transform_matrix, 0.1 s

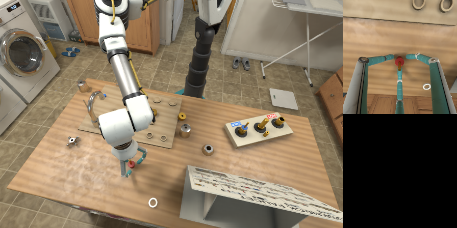R 434 -732 23, 0 0 -100, 95 32 0, 41, tips 0 -27 200, 24 14 200, -23 13 199. Base. Camera 699 -757 698, -47 36 -81, 55 83 5
matrix: -0.325 0.946 0.000 0.434 0.946 0.325 0.000 -0.732 0.000 0.000 -1.000 0.023; gripper: 0.041; thumb: 0.000 -0.027 0.200; index: 0.024 0.014 0.200; middle: -0.023 0.013 0.199
base: 0.000 0.000 0.000

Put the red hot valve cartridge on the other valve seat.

gripper: 0.031; thumb: 0.000 -0.022 0.200; index: 0.019 0.011 0.200; middle: -0.019 0.011 0.199
